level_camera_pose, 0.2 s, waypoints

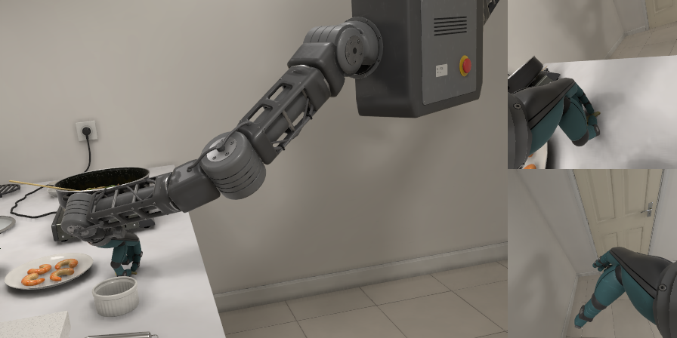R 503 65 1850, -4 68 73, 100 7 -1, 96, tips 15 -12 123, 21 106 124, 4 106 125, -13 107 122. L -336 493 1139, 1 100 7, -32 7 -95, 0, tips 17 -34 106, 19 -55 108, 7 -43 70, -10 -41 61. Base. Camera 490, -2 23 97, 100 9 0
R626516713496568573600507499096t500500500i500500500m500500500r500500500 L416623535501600507468507405000t500500500i500500500m500500500r500500500 B500500500

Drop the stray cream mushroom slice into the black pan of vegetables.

Lt500499499i500503499m500500501r500500501
